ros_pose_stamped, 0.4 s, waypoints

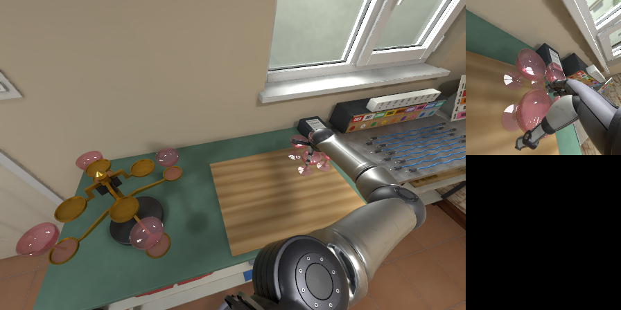R 205 -712 112, 0 0 -100, 19 -98 0, 81, tips 13 -18 99, 18 96 101, 3 97 101, -11 97 98. Base. Head -50 46. Camera 101 -65 695, 45 -53 -72, -76 -65 0
pose: {position: {x: 0.2050, y: -0.7119, z: 0.1119}, orientation: {x: 0.995, y: 0.096, z: 0.000, w: 0.000}}
gripper: {position: 0.0806}
thumb: {thumb_x: 0.0127, thumb_y: -0.0180, thumb_z: 0.0995}
index: {index_x: 0.0177, index_y: 0.0956, index_z: 0.1005}
middle: {middle_x: 0.0034, middle_y: 0.0965, middle_z: 0.1015}
ring: {ring_x: -0.0109, ring_y: 0.0971, ring_z: 0.0980}
base: {forward: 0.0000, left: 0.0000, turn_left: 0.000}
head: {pan: -0.870, tilt: 0.802}

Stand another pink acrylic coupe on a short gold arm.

pose: {position: {x: 0.2059, y: -0.7114, z: 0.1075}, orientation: {x: 0.995, y: 0.096, z: 0.001, w: 0.001}}
thumb: {thumb_x: 0.0127, thumb_y: -0.0150, thumb_z: 0.1010}
index: {index_x: 0.0176, index_y: 0.0931, index_z: 0.1021}
middle: {middle_x: 0.0034, middle_y: 0.0940, middle_z: 0.1029}
ring: {ring_x: -0.0109, ring_y: 0.0951, ring_z: 0.0994}
head: {pan: -0.867, tilt: 0.802}
